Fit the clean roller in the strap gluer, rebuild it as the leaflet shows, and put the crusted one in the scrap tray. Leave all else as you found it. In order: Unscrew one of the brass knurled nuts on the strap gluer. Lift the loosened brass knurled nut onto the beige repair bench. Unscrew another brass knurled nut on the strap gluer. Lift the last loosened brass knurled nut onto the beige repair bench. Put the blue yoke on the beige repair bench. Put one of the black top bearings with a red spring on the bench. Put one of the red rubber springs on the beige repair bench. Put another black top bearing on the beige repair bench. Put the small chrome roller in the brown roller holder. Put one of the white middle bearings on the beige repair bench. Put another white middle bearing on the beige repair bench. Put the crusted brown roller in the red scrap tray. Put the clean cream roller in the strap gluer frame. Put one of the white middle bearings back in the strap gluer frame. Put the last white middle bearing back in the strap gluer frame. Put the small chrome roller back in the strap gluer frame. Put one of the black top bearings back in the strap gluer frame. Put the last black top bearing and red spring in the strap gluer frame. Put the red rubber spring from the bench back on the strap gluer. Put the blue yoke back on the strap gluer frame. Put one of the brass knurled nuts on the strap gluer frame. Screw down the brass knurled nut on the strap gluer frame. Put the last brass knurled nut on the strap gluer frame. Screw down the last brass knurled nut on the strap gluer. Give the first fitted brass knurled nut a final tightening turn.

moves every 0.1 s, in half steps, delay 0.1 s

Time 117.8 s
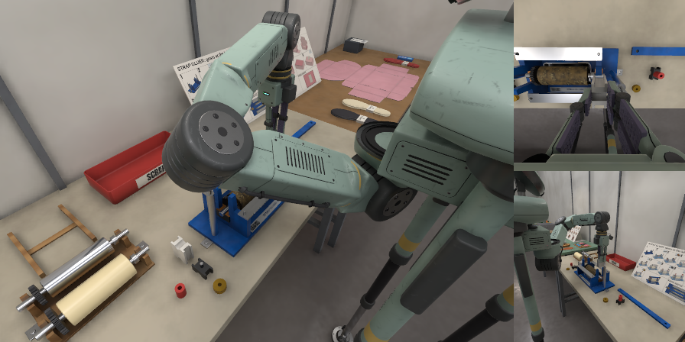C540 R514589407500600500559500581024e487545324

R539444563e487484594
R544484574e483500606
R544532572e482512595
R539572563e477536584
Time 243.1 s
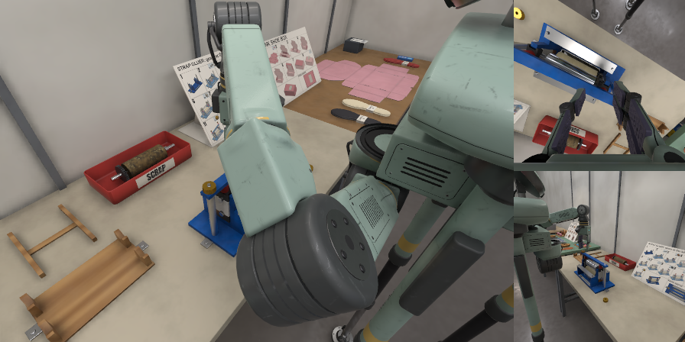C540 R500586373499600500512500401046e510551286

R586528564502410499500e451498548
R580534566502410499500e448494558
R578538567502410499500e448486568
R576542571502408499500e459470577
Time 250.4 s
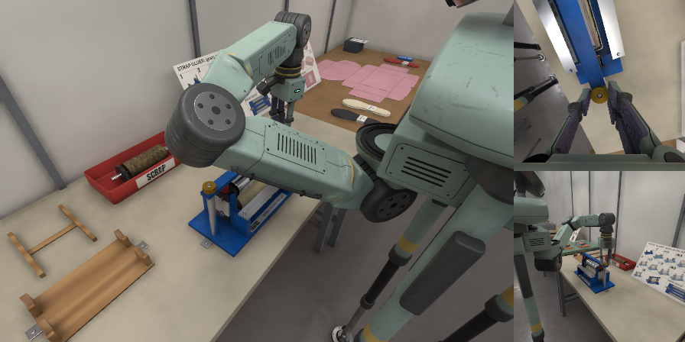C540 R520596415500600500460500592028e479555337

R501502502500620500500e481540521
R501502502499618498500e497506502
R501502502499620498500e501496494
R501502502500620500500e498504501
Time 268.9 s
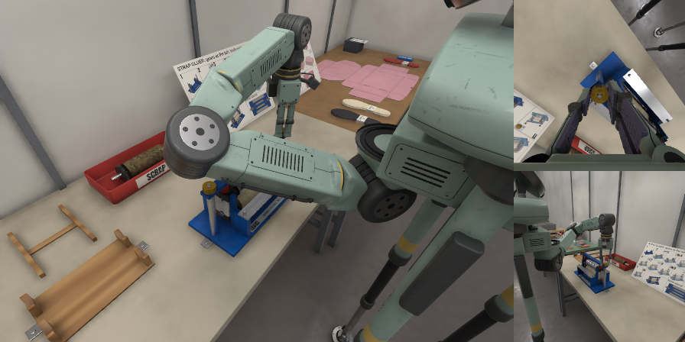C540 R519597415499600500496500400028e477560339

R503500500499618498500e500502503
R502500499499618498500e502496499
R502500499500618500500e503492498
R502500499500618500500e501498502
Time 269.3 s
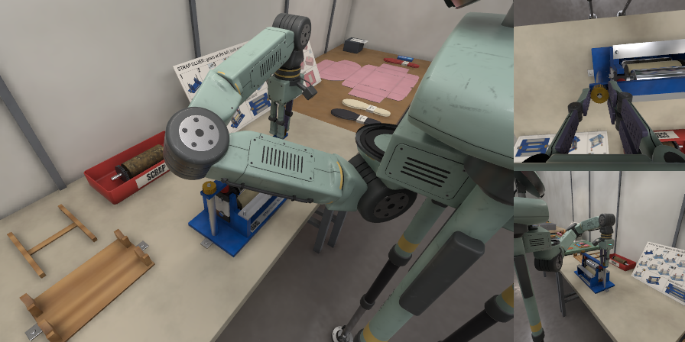C540 R519597415500600500413500451028e477560339

R502500499500610500500e497508507
R500500500500568500500
R500500500500526500500
hold
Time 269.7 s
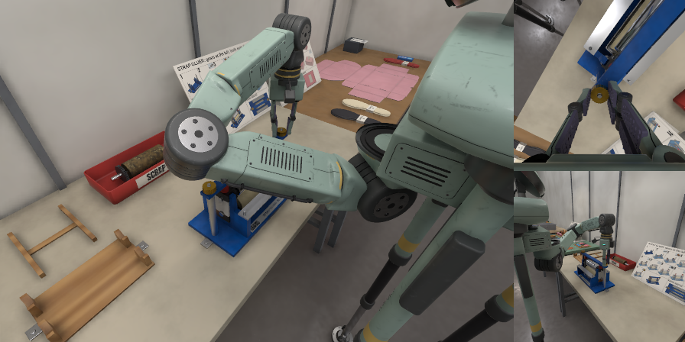C540 R520597415500600500400500501028e476562340

hold
R500500500500494500514
R500500500500482500508
R500500500500446500500e516462481
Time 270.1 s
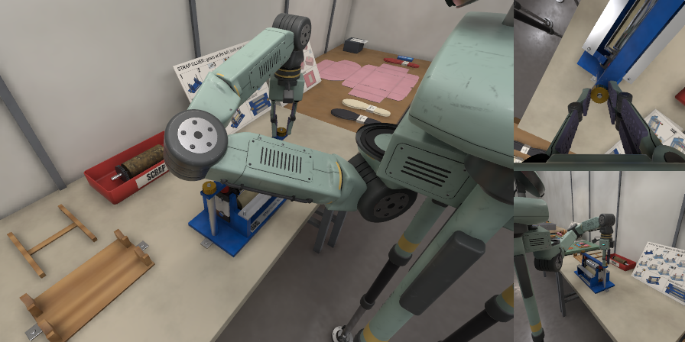C540 R520597415500600500400500498028e477561340

R500500500500406500500
R500500500500386500500e528446474
R500500500500386500500e516472488
R500500500500386500500e506488495
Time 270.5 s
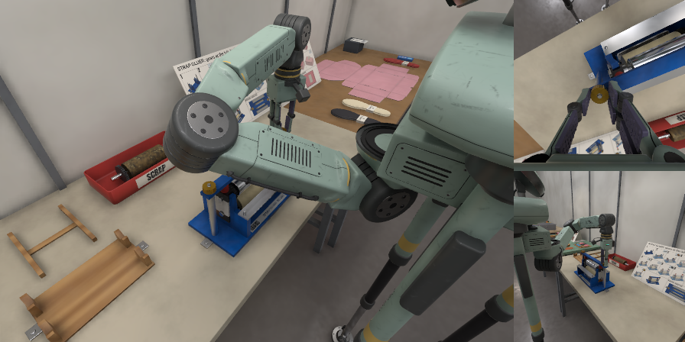C540 R520597415500600500425500434035e481551335

R500500500500384500500e502494499
R500500500500382500500e498502501
R500500500500384500500e498504501
R500500500500384500500e498504501
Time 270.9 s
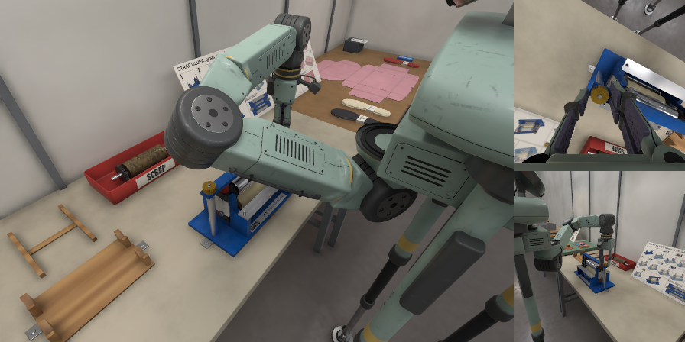C540 R520597415500600500503500400036e482551335

R500500500500382500500e500500500
R500500500500386500500e500500500
R500500500500384500500e500500500
R500500500500386500500e502498499
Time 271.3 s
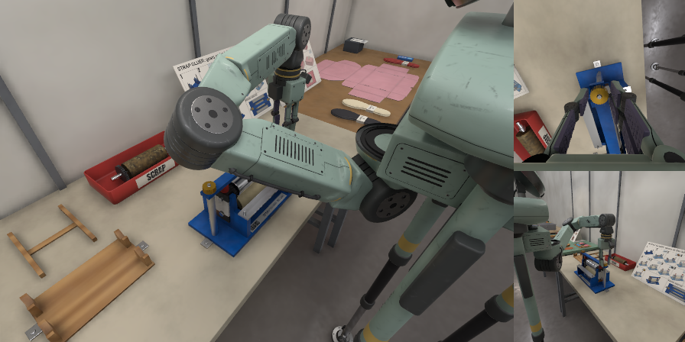C540 R520597415500600500579500439036e482551335

R500500500500382500500e500500500
R499500498500382500500e500502500
R500500500500384500500e500502500
R500500500500386500500e500500500
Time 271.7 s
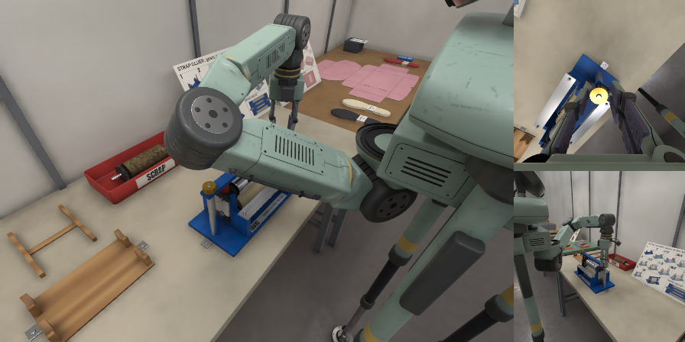C540 R519597415500600500597500523036e482551335

R500500500500382500500e500500500
R500500500500384500500e502498499
R500500500498382501500e500500503
R500500500498384501500e500500503
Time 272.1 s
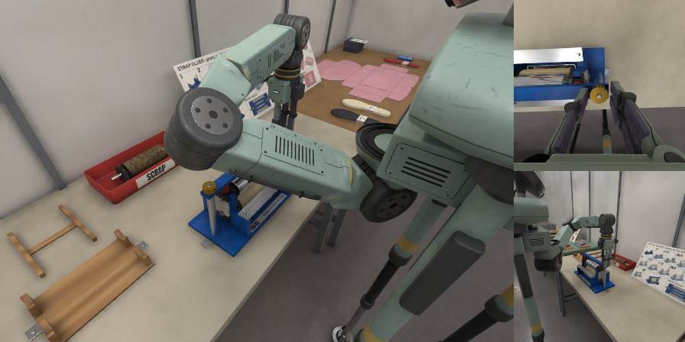C540 R520597415500600500543500590036e482550335

R500500500500386500500e500500500
R500500500500384500500e502494496
R500500500500394500484e516472488
R500500500500430500500
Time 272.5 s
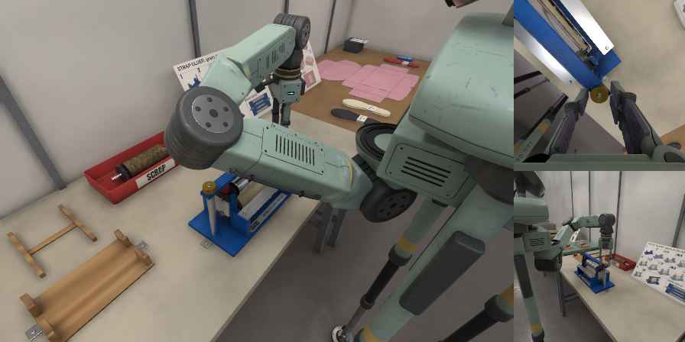C540 R520597415500600500451500587036e483548333

R500500500500476500500
R500500500500542500500
R500500500500594500500e466560525
R500500500500614500500
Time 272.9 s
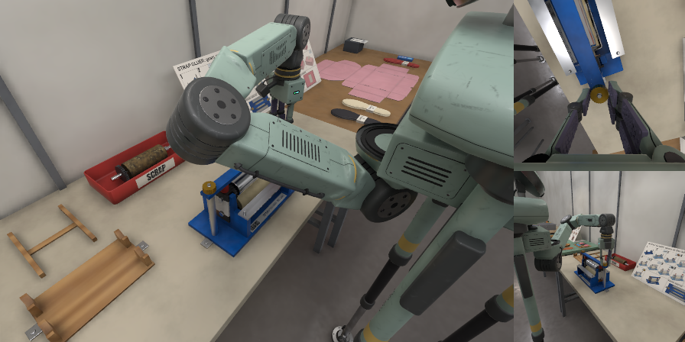C540 R520597415500600500471500596028e481552335

R500500500500618500500
R500500500500616500500e485532516
R498500501500618500500e495510504
R498500501500618500500e500500500
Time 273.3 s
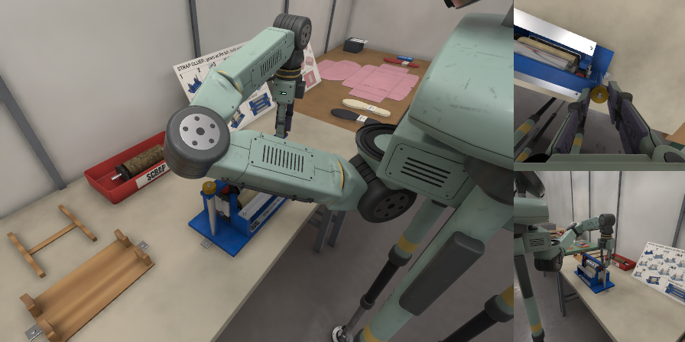C540 R520597415500600500547500588028e477560339

R498500501500618500500e502498499
R500500503500618500500e502496499
R500500503499618498500e500498500
R500500503499618498500e497504502
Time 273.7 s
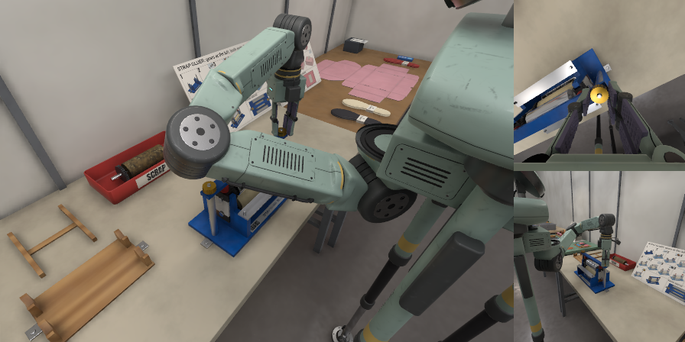C540 R519597415500600500598500519028e477560339

R501500502502620499500e498504501
R501500502502620499500e500498497
R501500502500620497500e502496496
R501500502499620498500e498506504
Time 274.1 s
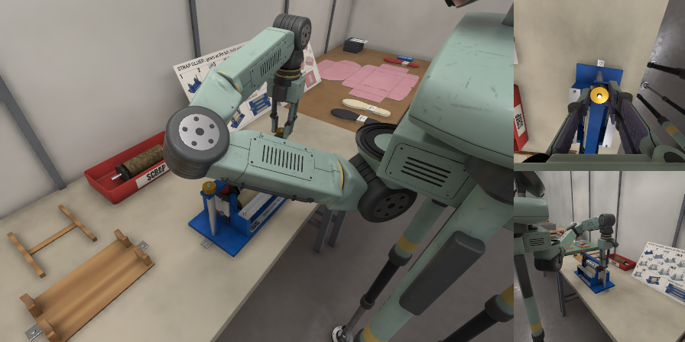C540 R519597415500600500575500434028e477559339

R501500502499616498500e496508505
R501500502499618498500e500498500
R503500500500620500500e502492496
R503500500500618500500e498502501
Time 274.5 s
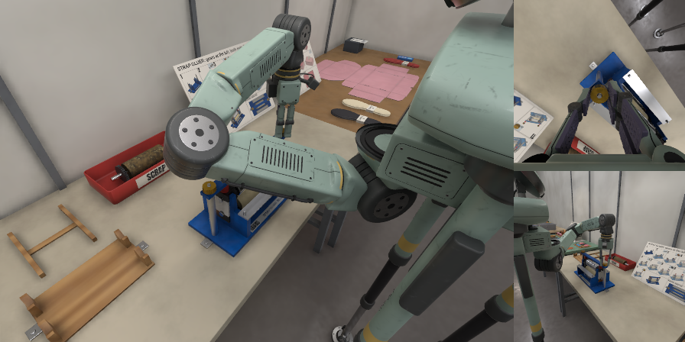C540 R519597415500600500495500400028e477560339

R503500500499618498500e498506504
R503500500499618498500e500500500
R503500500500620500500e500498500
R502500499500622500500e500500500
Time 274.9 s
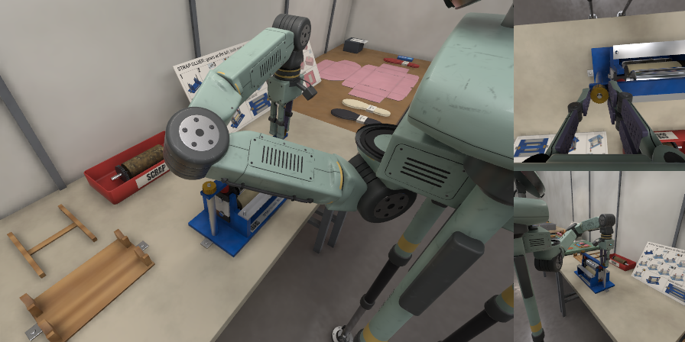C540 R519597415500600500420500440028e477560339

R502500499499612498500e494516509
R500500500499568498500
R500500500500528500500
hold
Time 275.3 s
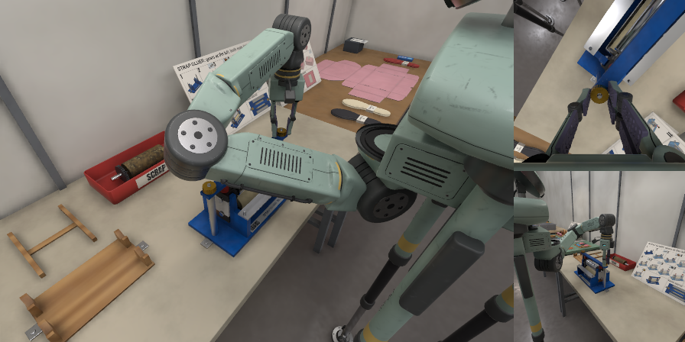C540 R520597415500600500400500500028e476563341

hold
R500500500500500500515
R500500500500500500512
hold
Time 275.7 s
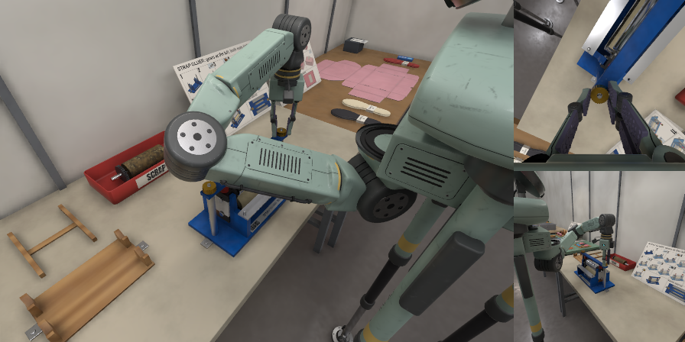C540 R520597415500600500400500501032e476563341

hold
hold
hold
R500476500500498500500
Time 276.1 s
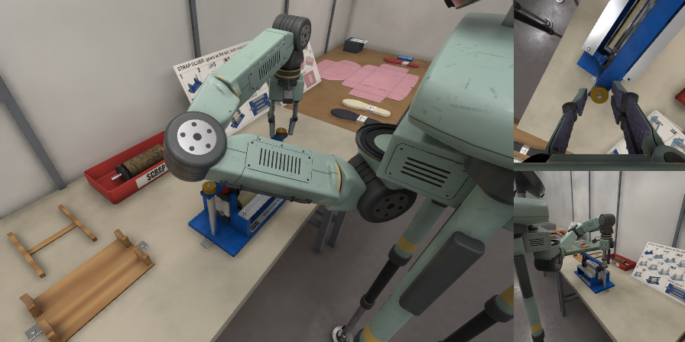C540 R519596415500600500400500501040e476563341

R496452495500490500500
R482440476500464500500e520456463
R466440453500438500500e530452426
R448448429500416500500e538462393
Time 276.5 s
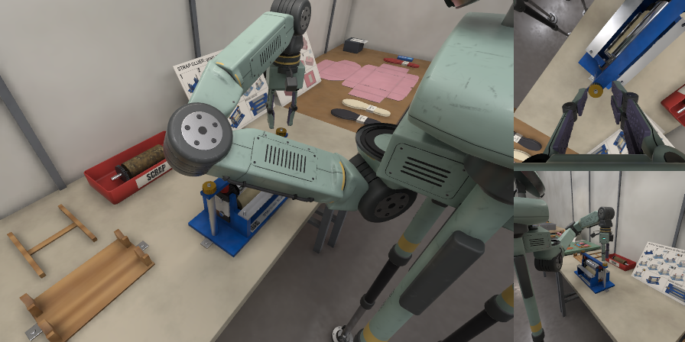C540 R516585410500600500403500475040e480555333

R435464411500404500500e548476376
R431478404500400500500e559484373
R428486401497398500500e570486378
R427492402497400500500e576488393
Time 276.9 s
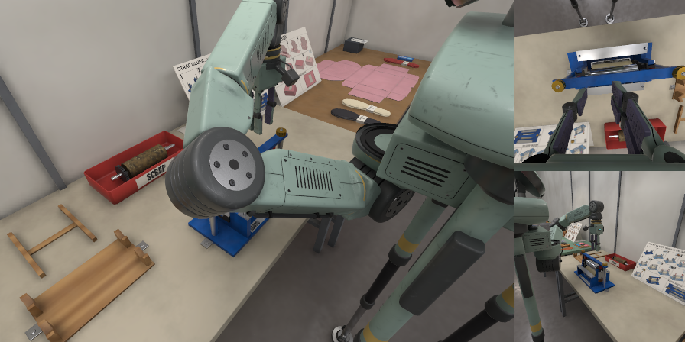C540 R501579390500600501446501416040e493551306

R424498399498396501500e580492402
R424506399498396501500e571506417
R429516406498402501500
R435530414498406501500
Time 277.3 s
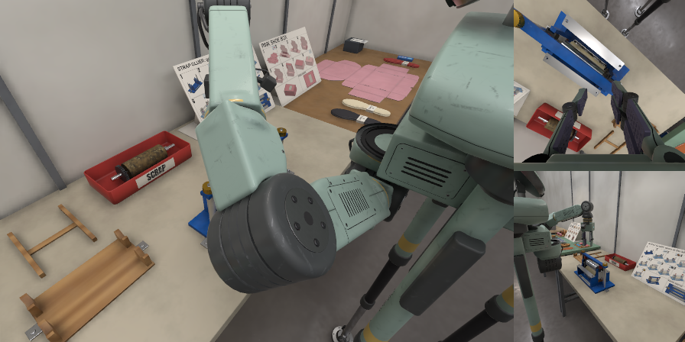C540 R485580368500600501521500402040e509552287

R446544426498416501500
R464554454498440501500
R484556482498466501500e520506483
R496550495498486501500
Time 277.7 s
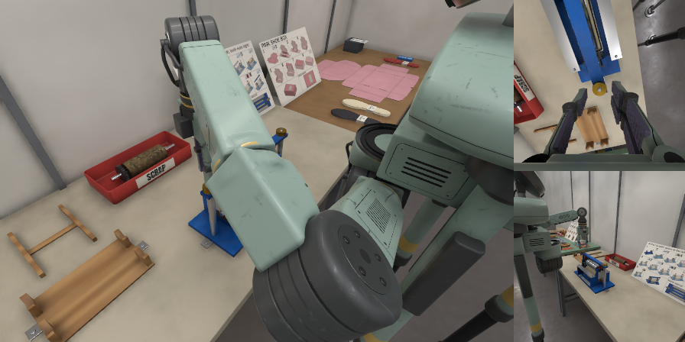C540 R477591357501600500564500423040e517553280

R500540500
R500526500
R500510500500502500480
hold
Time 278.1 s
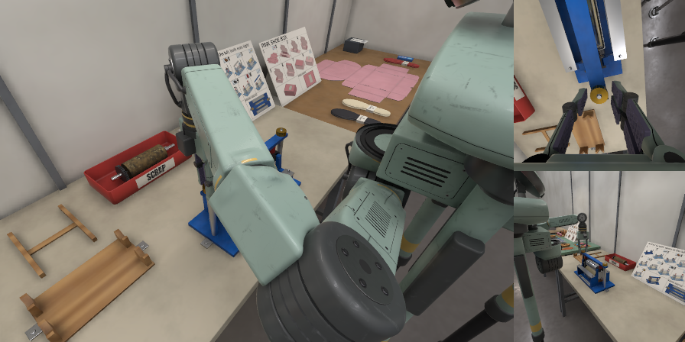C540 R477597357500600500565500424040e517556279

hold
hold
hold
hold
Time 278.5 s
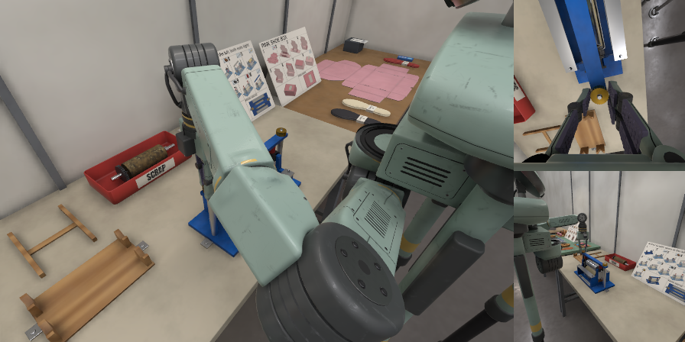C540 R477597357500600500564500423028e517556279

R500500500500500500500
hold
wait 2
R500500500500548500500
R500500500500596500500e482532496
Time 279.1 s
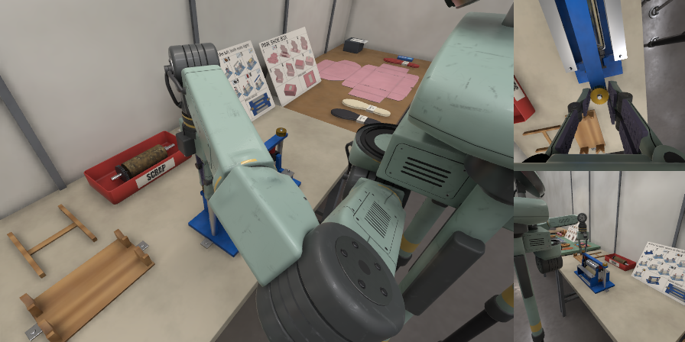C540 R477597357500600500561500420028e515558278

R503500500502612499500e496510498
R503500500500616500500e500502500
R501500502500616500500e500500500
R501500502500606500500e490514500
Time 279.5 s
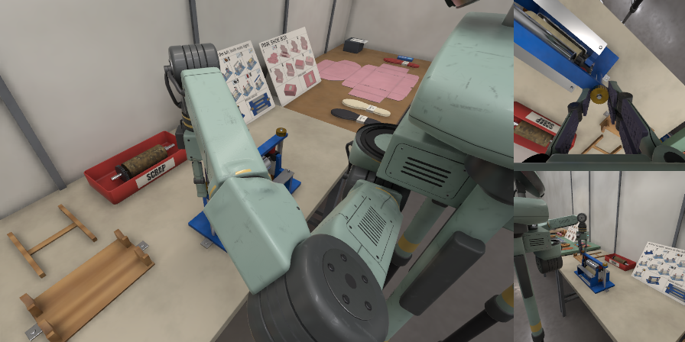C540 R477597357500600500481500402028e515559278

R500500500500566500500
R500500500500526500500
R500500500499506498500
hold
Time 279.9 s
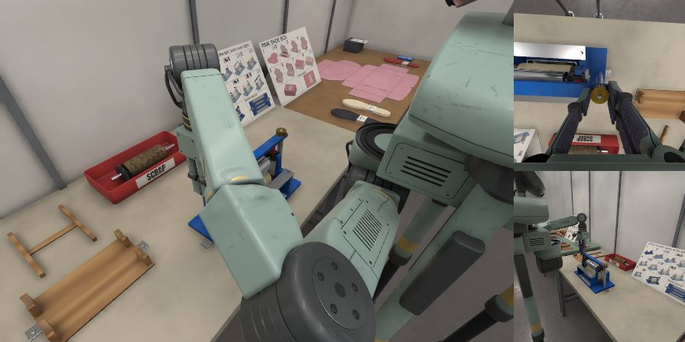C540 R477597357500600500444500417028e513562278

hold
R503500500500502500514
R502500499500502500512
R500500500
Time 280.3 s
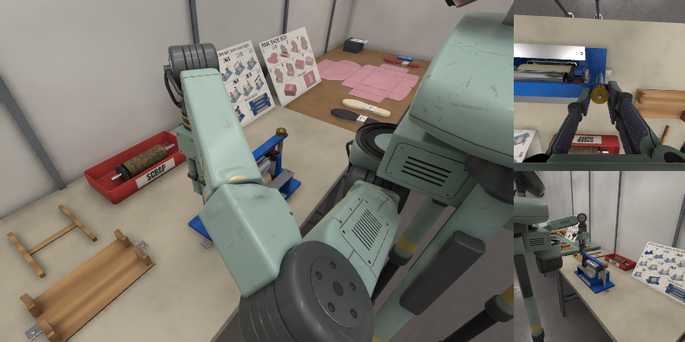C540 R477597357500600500444500417032e513562278

hold
hold
hold
R500478500
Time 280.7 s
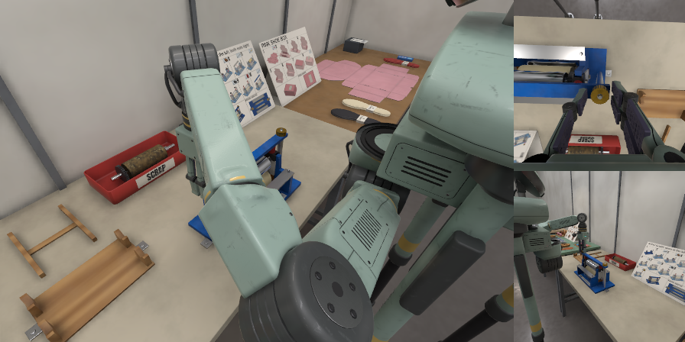C540 R477597357500600500443500418040e513562278

R500456497500500500530
R505442486
R506436471e524474495
R510442453
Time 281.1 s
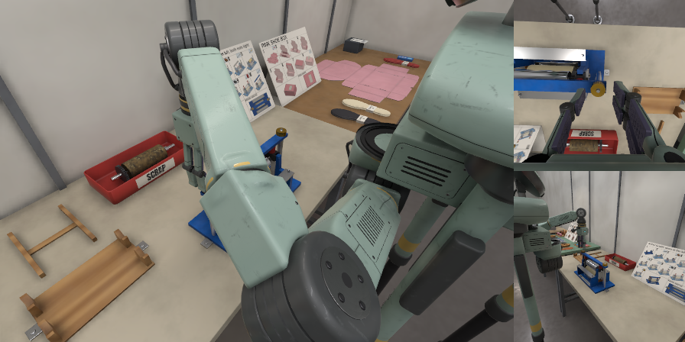C540 R477585354500600500443500418054e515558279

R512452442
R510464449e548484480
R507478465e548470488
R505488479e533478494
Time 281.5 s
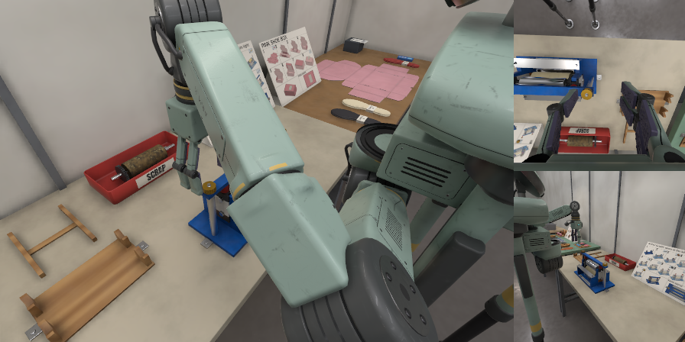C540 R480577343500600500443500417070e525554275

R501496492
hold
R500500500
hold
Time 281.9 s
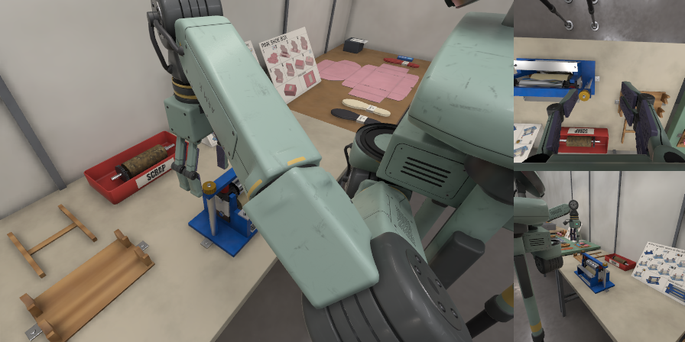C540 R480577342500600500443500418070e526553275

hold
hold
hold
hold
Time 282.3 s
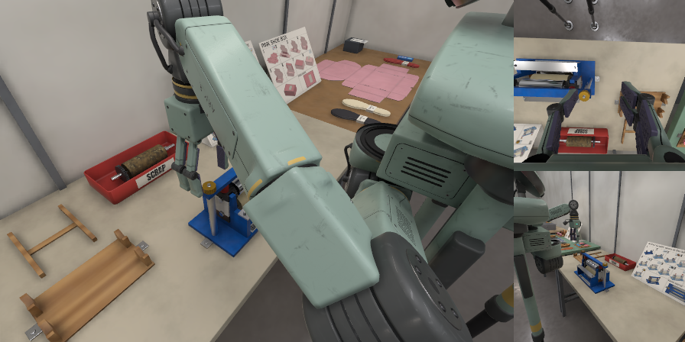C540 R480577342500600500443500418070e526553275

hold
hold
hold
hold
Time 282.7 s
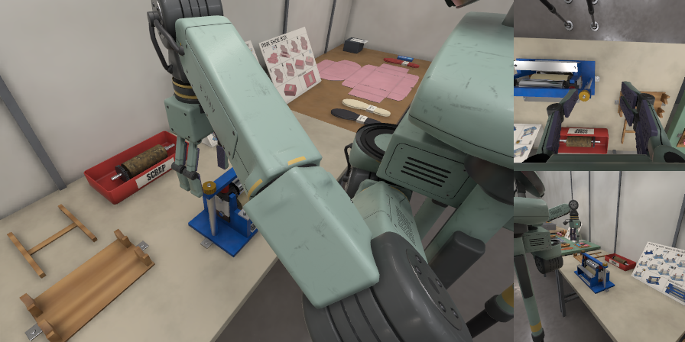C540 R480577342500600500443500418070e526553275

done
